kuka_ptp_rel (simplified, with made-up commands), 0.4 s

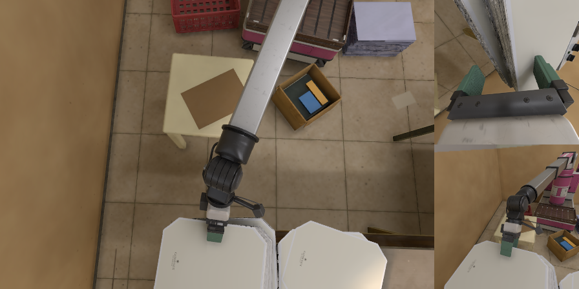R joints 8 88 389 389 12 -50 70, 1362 -166 738, 64 8 -76, 76 9 65, 94. Camera 1279 -188 1445, -17 -4 -98, -25 97 0

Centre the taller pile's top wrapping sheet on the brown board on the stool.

PTP_REL {A1 0.15, A2 -0.10, A3 -3.6, A4 -3.7, A5 0.62, A6 -0.06, A7 -0.20}
